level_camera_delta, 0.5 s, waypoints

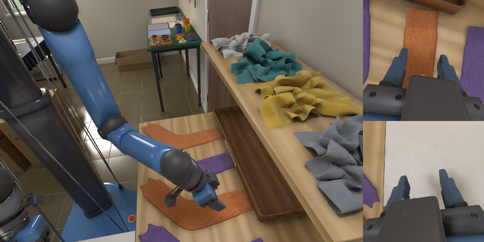R -341 494 103, 18 88 -43, -92 0 -39, 54. L 61 573 309, 46 88 11, 22 0 -98, 54. Base. Camera 668, -5 65 76, 100 8 0

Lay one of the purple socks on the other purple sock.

R499515500 L500515500 B500500500
